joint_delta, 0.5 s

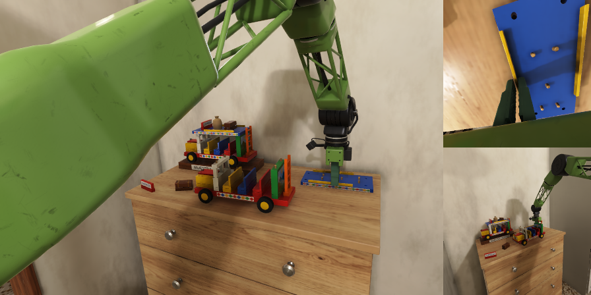R joints 8 60 76 0 43 -100, 1022 -136 9, 0 -1 -100, 100 5 0, 8. Torso joints 816. Base. Camera 148 -239 391, 83 49 -27, 49 -87 -8

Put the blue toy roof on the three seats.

R500490502500507542492
